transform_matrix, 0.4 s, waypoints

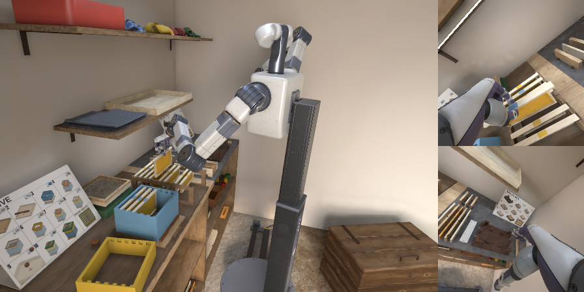R 412 -470 462, 0 0 -100, 100 0 0, 96, tips 15 -12 123, 21 106 124, 4 106 125, -13 107 122, -28 104 102. L 591 161 242, 1 0 -100, -96 -27 -1, 2, tips 15 -34 124, 16 -59 126, 7 -45 64, -10 -41 58, -22 -41 52. Base. Camera -354 1207 835, 46 -81 -36, -86 -51 5
right matrix: 0.000 1.000 0.001 0.412 1.000 0.000 0.000 -0.470 0.000 0.001 -1.000 0.462; gripper: 0.096; thumb: 0.015 -0.012 0.123; index: 0.021 0.106 0.124; middle: 0.004 0.106 0.125; ring: -0.013 0.107 0.122; little: -0.028 0.104 0.102
left matrix: 0.268 -0.964 0.006 0.591 -0.964 -0.268 0.004 0.161 -0.002 -0.006 -1.000 0.242; gripper: 0.002; thumb: 0.015 -0.034 0.124; index: 0.016 -0.059 0.126; middle: 0.007 -0.045 0.064; ring: -0.010 -0.041 0.058; little: -0.022 -0.041 0.052
base: 0.000 0.000 0.000

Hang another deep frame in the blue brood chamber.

right matrix: 0.000 1.000 0.001 0.411 1.000 0.000 0.000 -0.470 0.000 0.001 -1.000 0.462
left matrix: 0.268 -0.963 0.002 0.550 -0.963 -0.268 0.005 0.228 -0.004 -0.003 -1.000 0.278; gripper: 0.000; thumb: 0.016 -0.042 0.122; index: 0.018 -0.050 0.123; middle: 0.007 -0.044 0.065; little: -0.021 -0.040 0.052
